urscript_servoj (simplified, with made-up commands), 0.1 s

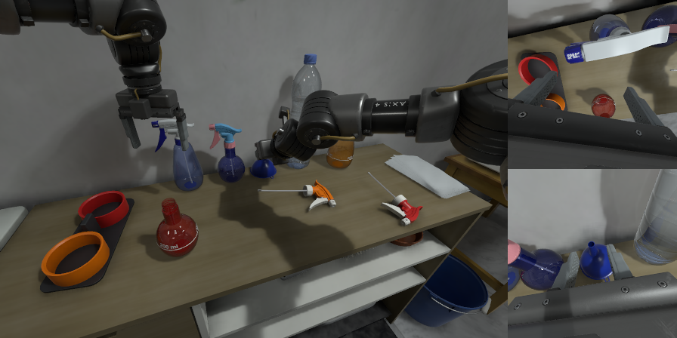R joints 113 7 -114 85 -40 -21 -35, 715 25 88, 75 33 -58, 40 -91 0, 46. L joints 138 17 -136 76 -77 50 136, 569 274 179, 0 0 -100, 0 -100 0, 110. Torso joints 460. Camera 131 9 416, 83 8 -56, 10 -100 0
right: servoj([1.9721, 0.1191, -1.9962, 1.4863, -0.6906, -0.3637, -0.6127])
right: rq_move(148)
left: servoj([2.4070, 0.3039, -2.3656, 1.3334, -1.3443, 0.8708, 2.3705])
left: rq_move(0)
set_torso([0.460])

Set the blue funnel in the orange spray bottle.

right: servoj([1.9277, 0.0846, -2.0083, 1.3889, -0.6489, -0.3422, -0.6613])
left: servoj([2.4080, 0.3047, -2.3646, 1.3352, -1.3445, 0.8704, 2.3716])
